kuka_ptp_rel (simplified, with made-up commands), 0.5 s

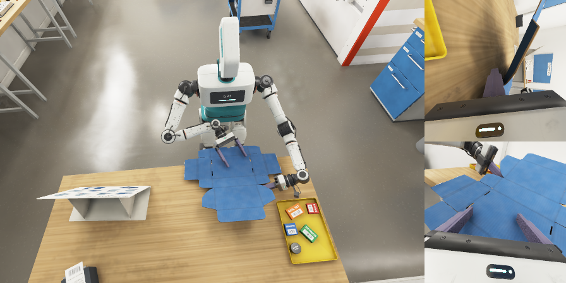R joints 56 29 -97 133 -14 -79 76, 429 32 821, 81 43 -39, 50 -86 9, 128. L joints 62 19 -31 33 104 -86 2, 640 112 841, 8 -92 -39, 3 -39 92, 0. Torso joints 252. Base. Camera 1017 -133 1960, -54 2 -84, 7 100 -2

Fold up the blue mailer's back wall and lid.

R: PTP_REL {A1 3.24, A2 0.37, A3 6.03, A4 -0.29, A5 17.81, A6 1.49, A7 -1.46}
L: PTP_REL {A1 -7.85, A2 2.96, A3 6.24, A4 12.74, A5 9.12, A6 -3.58, A7 3.63}
L: GRIP(0.4)
